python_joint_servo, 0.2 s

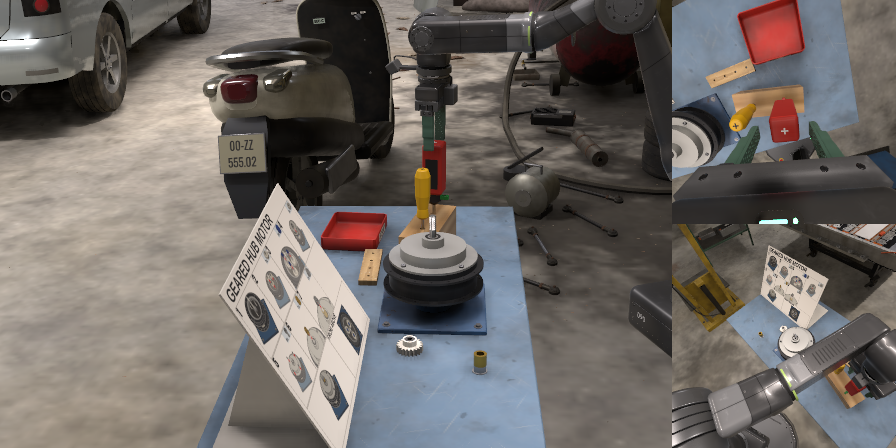R joints 35 34 58 0 87 3, 485 -371 233, 0 0 -100, -61 -79 0, 70. Torso joints 412. Base. Camera 1152 1338 806, -24 -89 -38, -96 27 -4
arm.servo_j([0.603, 0.602, 1.017, 0.004, 1.523, 0.056])
arm.gripper.move(0.070)
torso.move(0.412)
base.move(0.000, 0.000, 0.000)

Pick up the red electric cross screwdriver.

arm.servo_j([0.601, 0.618, 1.086, 0.000, 1.432, 0.052])
